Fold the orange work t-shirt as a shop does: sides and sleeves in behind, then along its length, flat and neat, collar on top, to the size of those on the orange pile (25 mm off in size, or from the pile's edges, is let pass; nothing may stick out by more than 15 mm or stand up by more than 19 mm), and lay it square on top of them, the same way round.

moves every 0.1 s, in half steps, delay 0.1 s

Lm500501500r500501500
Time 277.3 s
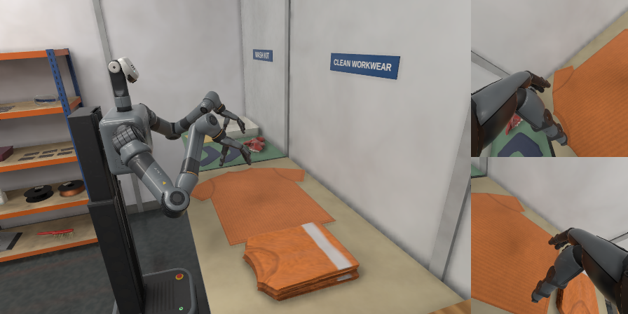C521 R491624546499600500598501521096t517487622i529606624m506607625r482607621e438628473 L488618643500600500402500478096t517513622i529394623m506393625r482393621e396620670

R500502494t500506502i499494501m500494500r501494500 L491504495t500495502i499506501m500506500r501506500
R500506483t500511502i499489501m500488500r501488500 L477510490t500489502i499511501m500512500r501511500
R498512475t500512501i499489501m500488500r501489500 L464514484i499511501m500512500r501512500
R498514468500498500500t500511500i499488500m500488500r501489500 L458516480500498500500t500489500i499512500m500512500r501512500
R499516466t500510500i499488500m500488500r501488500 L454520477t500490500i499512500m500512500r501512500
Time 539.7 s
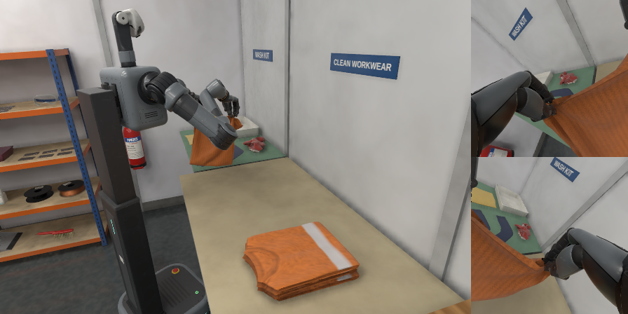C521 R488593635511598518551479583000t514540622i524548624m506551627r487548621e482584523 L442591663511598518449521416000t516463624i524446625m506448626r487452621e349558683

R503500471504512499500 L516500487502514499500
R504502466503514497500 L519500488503514497500
R504502466503514497500 L520502485503514497500
R503502464504514499500 L520502485503514497500
R504502462503516497500 L522502485503516497500
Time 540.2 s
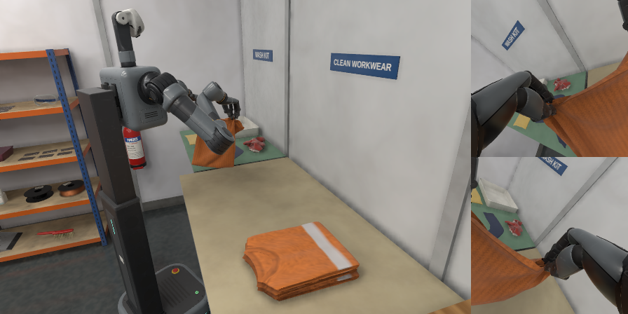C521 R489593625515597520561475575000t514540622i524548624m506551627r487548621e478587514 L448592659516597519439525425000t516462624i524446625m506448626r487452621e351559683

R503504460503518497500 L524502484503518497500
R503504458503518497500 L523502482503518497500
R503502458503518497500 L525502481503518497500
R503502458503520497500 L527500481502518495500
R503502458503520497500 L529500480502518495500
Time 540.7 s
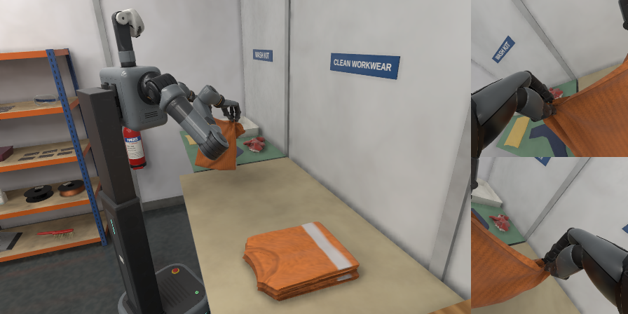C521 R490594614522596520572470562000t514540622i524548624m506551627r487548621e472588506 L455592654522596519428529437000t516462624i524446625m506448626r487452621e353560683

R503504458503520497500 L529502480504520494500e511498500
R503504458502520495500e467512477 L530502479504520494500e512496502
R501504459502518495500e431542489 L529502480502520495500
R500502461503518497500e399562502 L528502478502520495500
R500504461503520497500e390558510 L528502478502518495500
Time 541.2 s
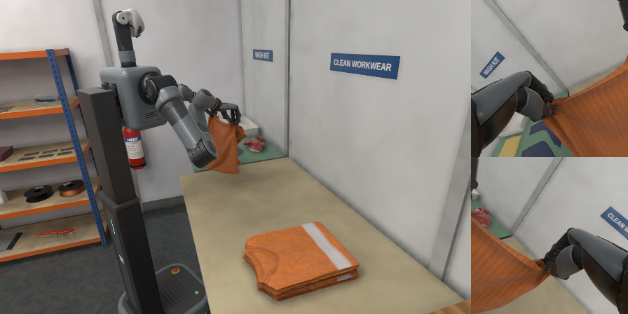C521 R491595604528594518580466549000t514541622i524548624m506551627r487548621e463593500 L463593649529594517420533451000t516462624i524446625m506448626r487452621e356560683

R500504461500520496500e394544510 L529502480502518495500
R500504463500520494500e404530508 L528502478500518496500
R499502466500518496500e417520508 L528502478500518496500
R499504466500516496500e430512502 L528502478502518495500
R500504468500516496500e442506500 L527502481502516495500
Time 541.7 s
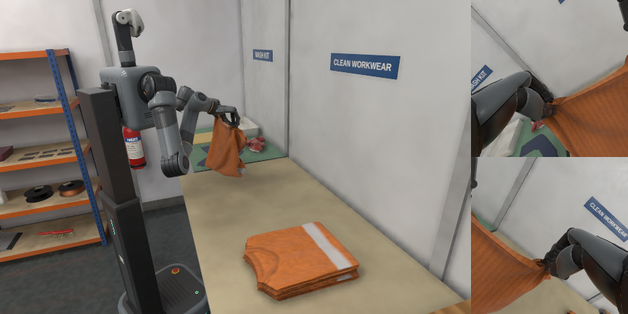C521 R491595594535593514586463534000t514541622i523547624m506551627r487548621e435603503 L471594643535593514414538465000t516462624i524446625m506448626r487452621e360560683

R500502472502516495500e454502499 L525500481500514496500
R499502477502514495500e464498495 L521500483500512496500
R498502479501512497500e474496493 L519500484500512496500
R499502481501512497500e483496494 L518502486500512496500
R500502483501510497500 L514502488501510497500
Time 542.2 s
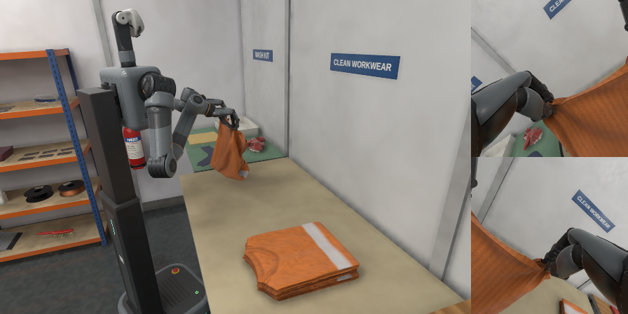C521 R491596586540591510588458521000t514541622i523547624m506551627r487548621e423603501 L478594638540591510412542478000t516462624i524446625m506448626r487452621e364561682

R498502490 L510500492
L503498497
hold
hold
hold
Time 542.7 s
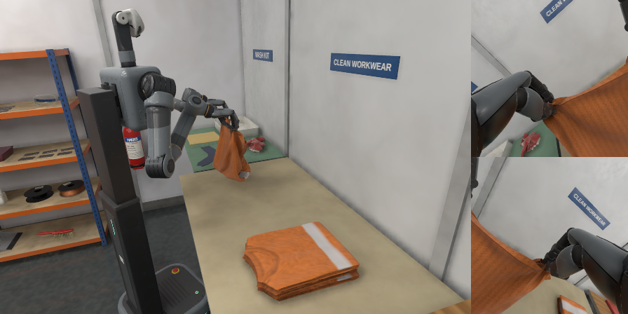C521 R491596585541591510589458520000t514541622i523547624m506551627r487548621e422603500 L479594637541591509411542480000t516462624i524446625m506448626r487452621e365562682

hold
hold
hold
L498498501
hold
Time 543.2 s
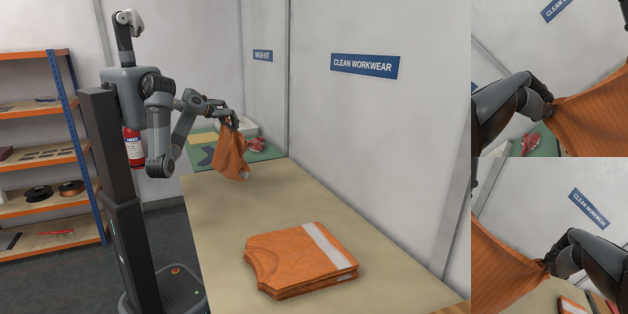C521 R491596585541591509589458520000t514541622i523547624m506551627r487548621e422603500 L479594637541591509411542480000t516462624i524446625m506448626r487452621e365562682

hold
hold
hold
hold
hold
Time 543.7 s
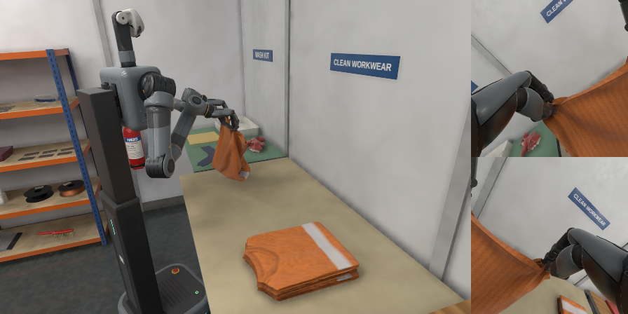C521 R491596585541591509589458520000t514541622i523547624m506551627r487548621e422603500 L479594637541591509411542480000t516462624i524446625m506448626r487452621e365562682

hold
hold
hold
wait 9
R500498500
R500488500e499490503 L500490500e498488501
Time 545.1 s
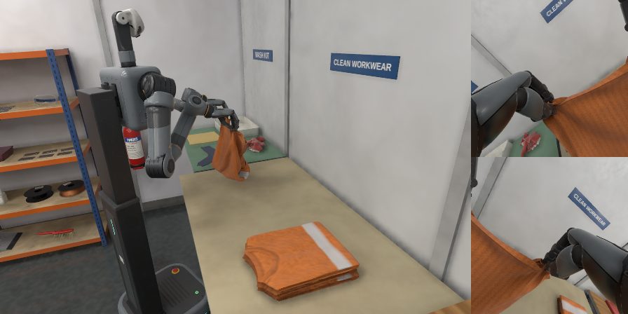C521 R491596585541591509589458520000t514541622i523547624m506551627r487548621e422603500 L479594637541591509411542480000t516462624i524446625m506448626r487452621e365562682

R499472498e499474503 L500472500e498472501
R499458498e501464502 L500458500e498460501
R499452498e502462506 L499452498e498456501
R500454500e502462506 L499452498e498456501
R500462500e500460500 L500460500e498460501
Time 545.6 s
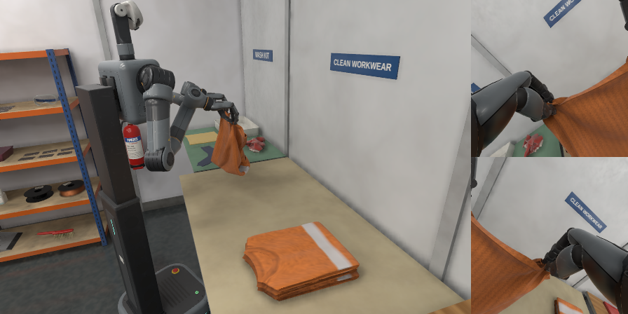C521 R491586585541591510589458520000t514541622i523547624m506551627r487548621e422597501 L479585637541591509412542480000t516462624i524446625m506448626r487452621e365554682

R500476500e497460493 L500476500e497468499
hold
hold
hold
hold
